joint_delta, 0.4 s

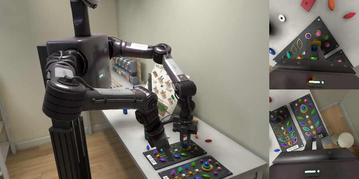R joints 88 61 -108 121 -53 -26 124, 459 -193 921, 39 12 -91, 31 -95 0, 12. L joints 84 9 -113 71 -65 2 56, 507 32 838, 0 0 -100, 99 -14 0, 19. Torso joints 779. Base. Camera 539 -921 1460, -26 91 -33, 97 26 -5

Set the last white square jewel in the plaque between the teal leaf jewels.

R503501501502497501502488 L500505500509502495501481 T499 B500500500
